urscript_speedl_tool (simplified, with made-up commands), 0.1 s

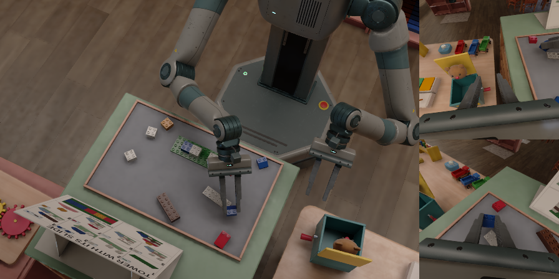R 86 1525 476, 7 68 -73, -100 0 -9, 30. L 349 1497 514, -25 68 -69, -94 0 35, 42. Base. Camera 2365, 1 91 42, 100 -1 0

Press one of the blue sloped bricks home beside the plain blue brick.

right: speedl(in_tool([-0.027, 0.039, -0.071, 0.20, -0.01, -0.21]), a=5)
right: rq_move(255)
left: speedl(in_tool([-0.035, 0.071, -0.010, 0.19, 0.03, -0.17]), a=5)
left: rq_move(171)
set_base([0.000, 0.000, 0.00])
